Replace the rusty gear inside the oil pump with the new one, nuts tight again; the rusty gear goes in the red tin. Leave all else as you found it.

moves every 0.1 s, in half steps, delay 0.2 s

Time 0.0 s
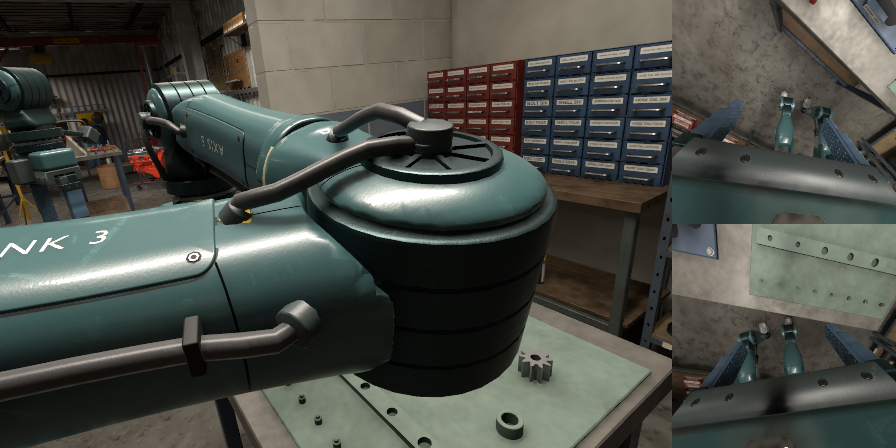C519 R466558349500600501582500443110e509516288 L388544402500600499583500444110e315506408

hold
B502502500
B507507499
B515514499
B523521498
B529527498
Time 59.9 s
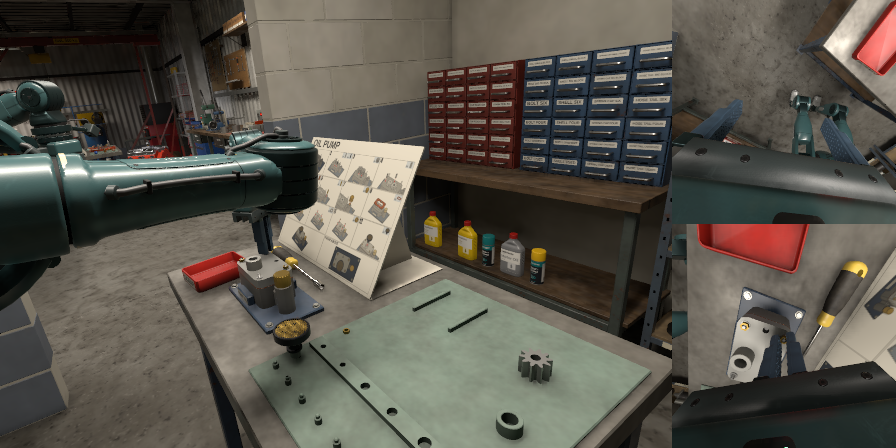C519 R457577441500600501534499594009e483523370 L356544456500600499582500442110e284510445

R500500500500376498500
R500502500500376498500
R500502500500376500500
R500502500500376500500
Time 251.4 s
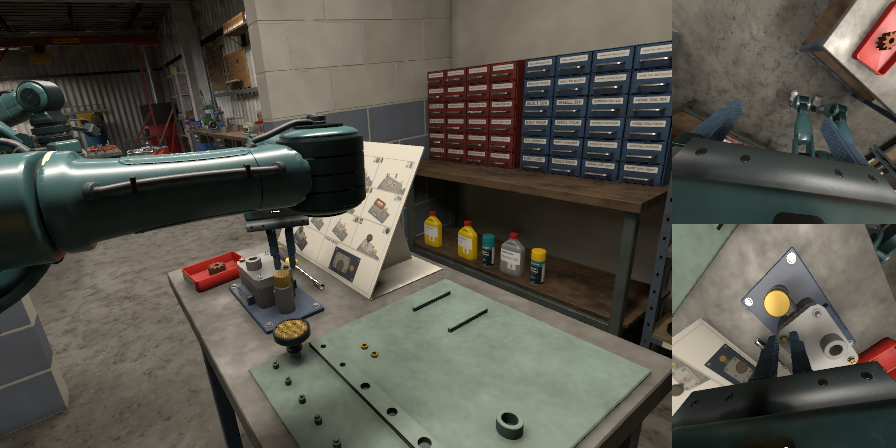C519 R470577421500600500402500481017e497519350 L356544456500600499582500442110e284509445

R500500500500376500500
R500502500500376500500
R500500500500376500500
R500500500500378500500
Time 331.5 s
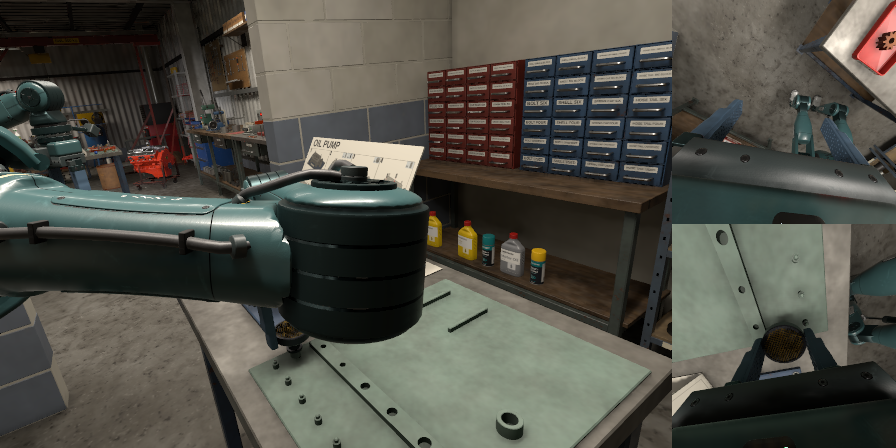C519 R477586376500600501415500447054e502523305 L356544456500600499582500442110e284510445

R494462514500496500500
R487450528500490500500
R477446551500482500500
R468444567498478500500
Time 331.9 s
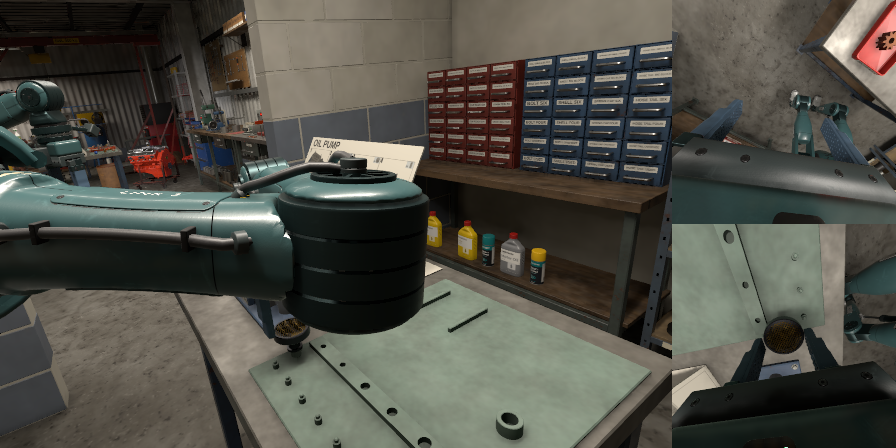C519 R476580378500600501416500445055e502522306 L356544456500600499582500442110e285510445

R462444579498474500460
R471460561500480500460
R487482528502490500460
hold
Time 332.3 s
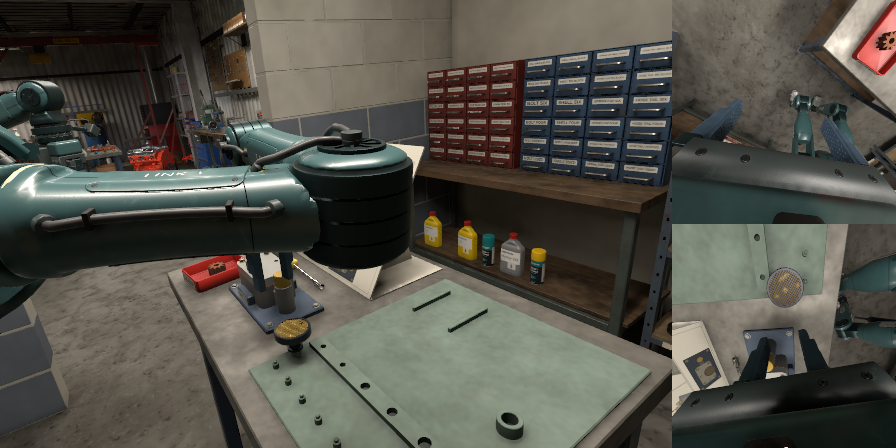C519 R469569392500600500426500432036e503520323 L356544456500600499582500442110e285510445

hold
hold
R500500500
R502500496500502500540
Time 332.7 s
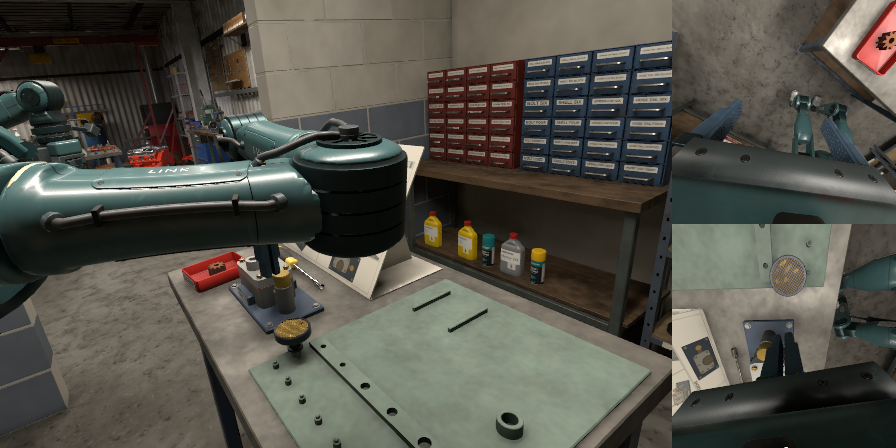C519 R468568394500600501428500431000e503520327 L356544456500600499582500442110e285510445

R504504490500504500540
R510508480500506500540
R515512468500510500540
R519514458500514500540
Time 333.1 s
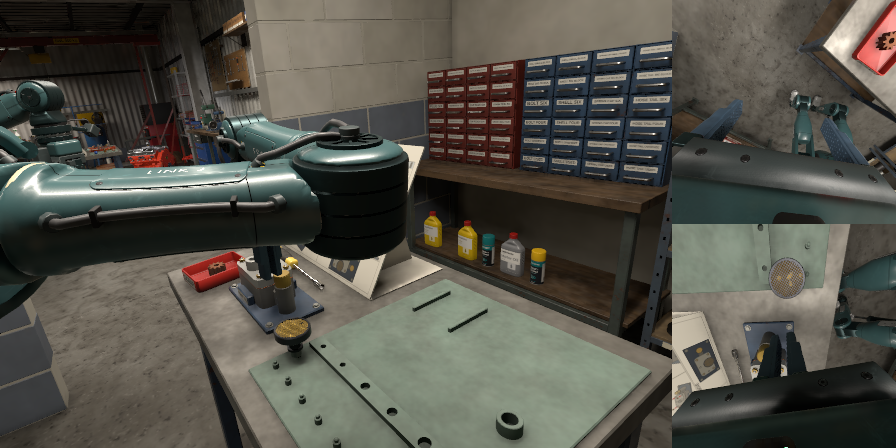C519 R469568392500600501426500432014e503520325 L356544456500600499582500442110e284510445

R521516453500516500540
R521518453500516500540
R521520455498516500500
R517522464498512500500
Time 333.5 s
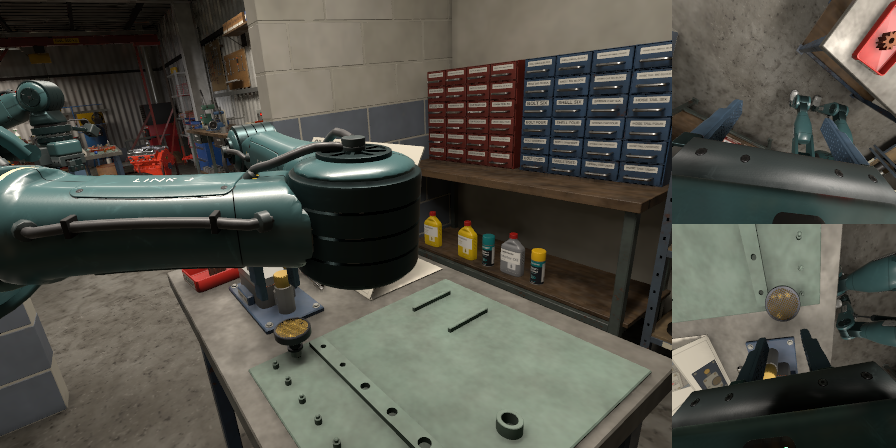C519 R473571384500600501420501440050e503520316 L356544456500600499582500442110e284510445

R511526476500508500500
R506526488500504500500
R502520496
R500512500
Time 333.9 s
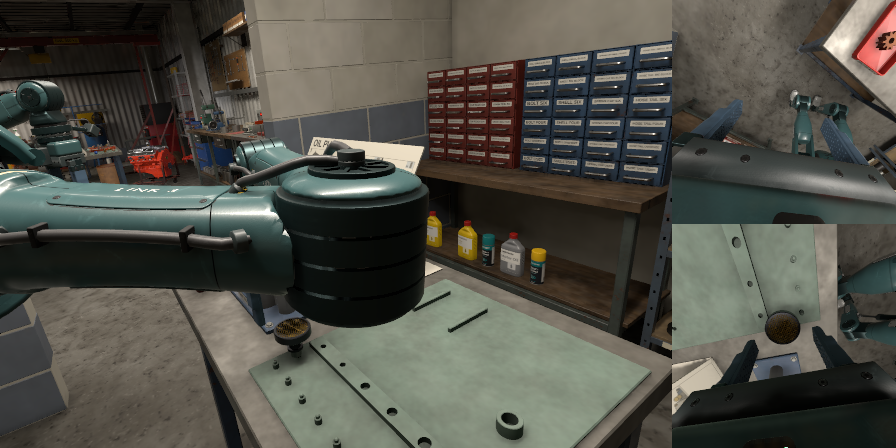C519 R476576377500600501416500446076e502521306 L356544456500600499582500442110e284510445

R500504500
hold
hold
R502506500
R502516500
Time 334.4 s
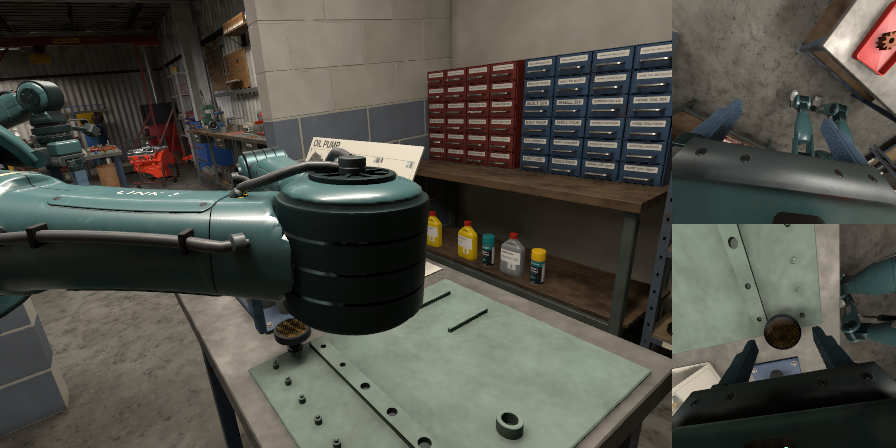C519 R476578377500600500415500447076e502522306 L356544456500600499582500442110e284510445

R502526498
R502532500
R502528500
R502520500
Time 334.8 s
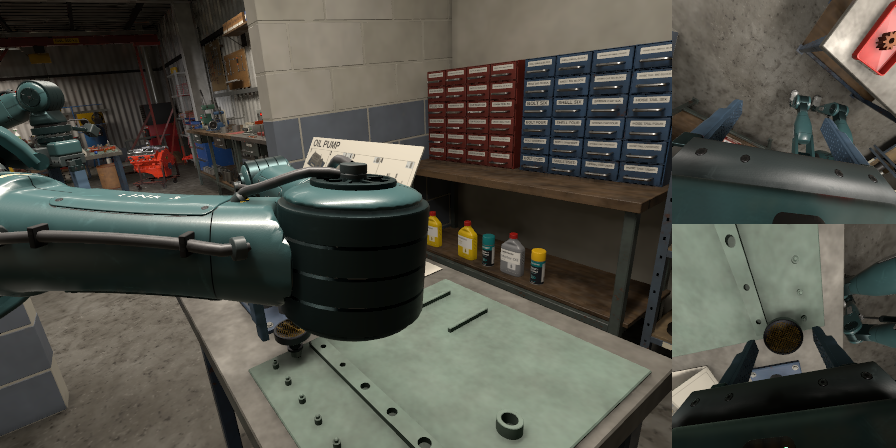C519 R477582377500600500415500447076e502523305 L356544456500600499582500442110e284510445

hold
R500502500
hold
R500500500500500500460
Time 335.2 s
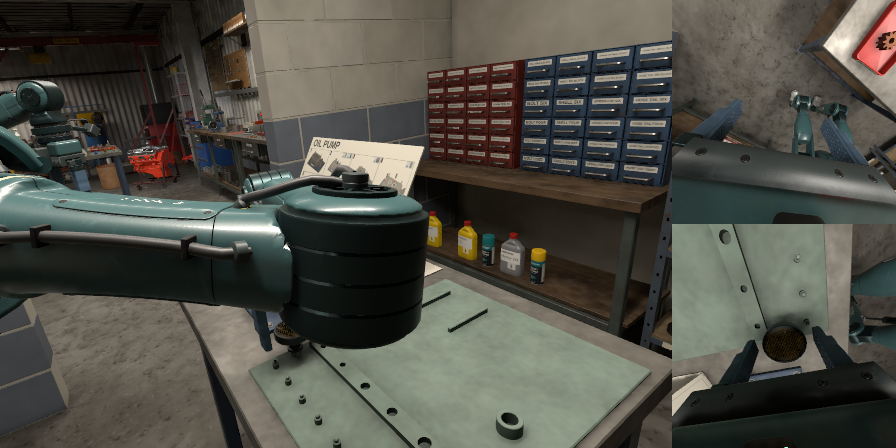C519 R477586377500600500415500447076e502524305 L356544456500600499582500442110e284510445

R500500500500500500460
R500500500500500500460
R500500500500500500460
R500500500500500500460
R500500500500500500490
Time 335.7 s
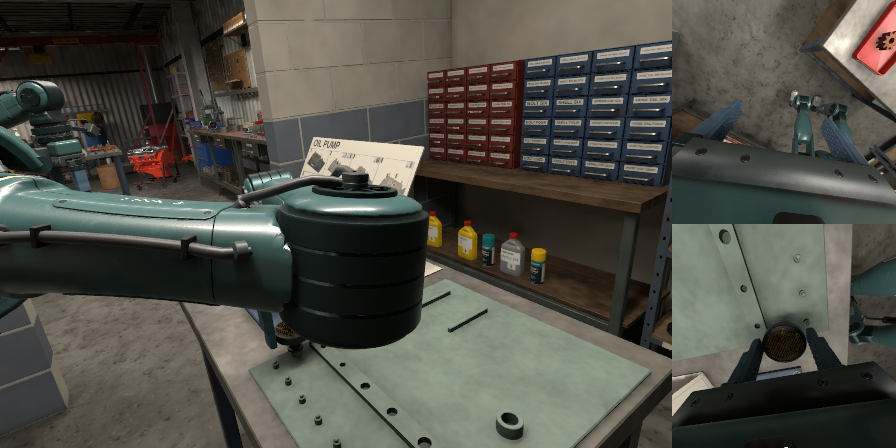C519 R477586377500600500415500447056e502524305 L356544456500600499582500442110e284510445

R500500500500500500490
R500500500500500500490
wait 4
R500490500
R498480502
R494464512500496500500
R487450528500492500500
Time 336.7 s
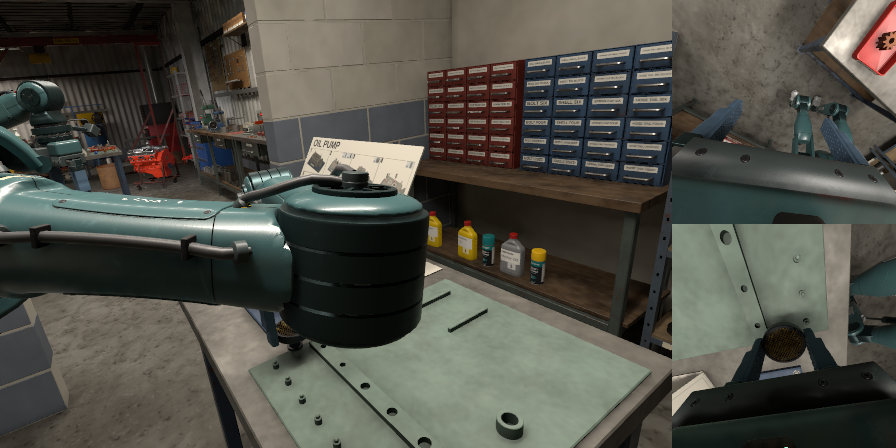C519 R477585377500600500415500447054e502524305 L356544456500600499582500442110e284510445

R477444551500484500500
R468442569500478500500e508482582
R462444579500474500500
R460446583500472500500
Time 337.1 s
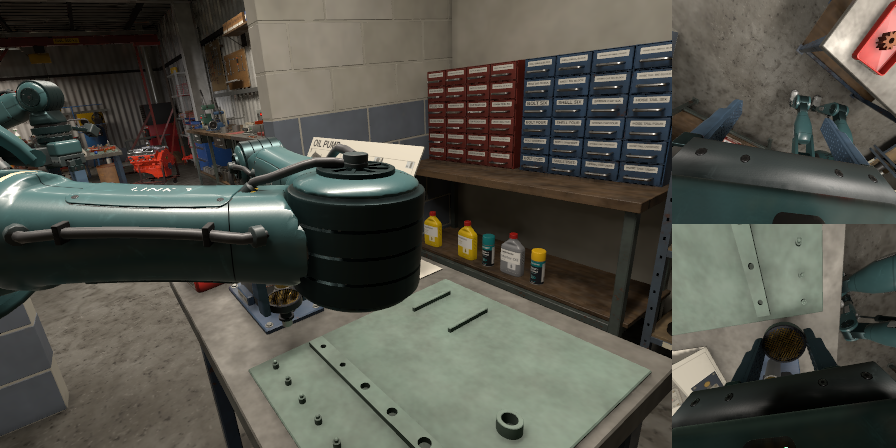C519 R473574384500600500420500440054e503523312 L356544456500600499582500442110e285510445

R458456585500472500500
R458466589500472500500
R456476593502472500500
R456486593502472500500
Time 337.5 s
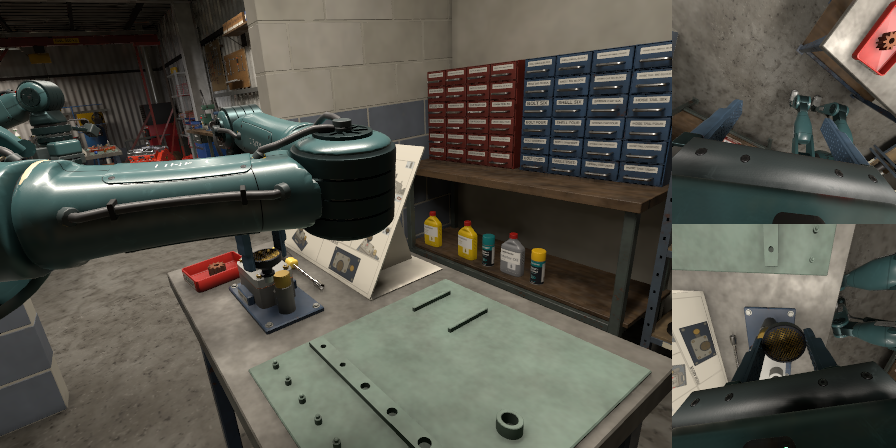C519 R465564402500600500434500425054e502519334 L356544456500600499582500442110e285510445

R460496583502476500500
R468502571502480500500
R481506546502488500500
R491506522500494498500
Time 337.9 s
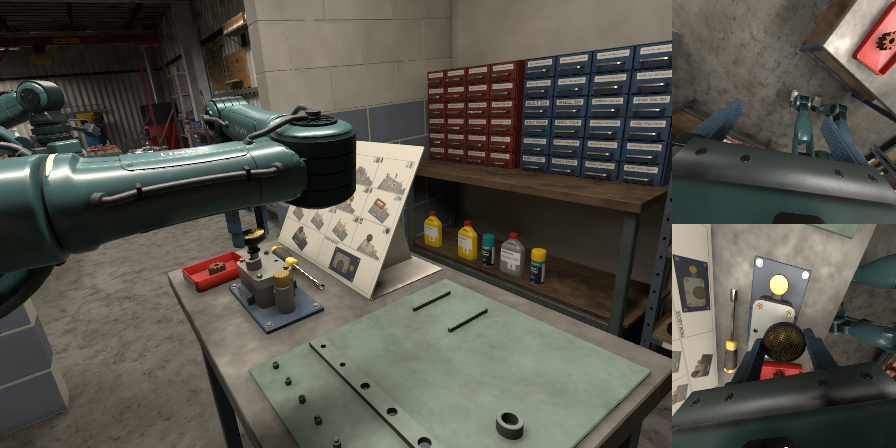C519 R456562420500600500449500414054e495517354 L356544456500600499582500442110e285510445

R498506506
R500502502502498500500
hold
R500500500500500500500
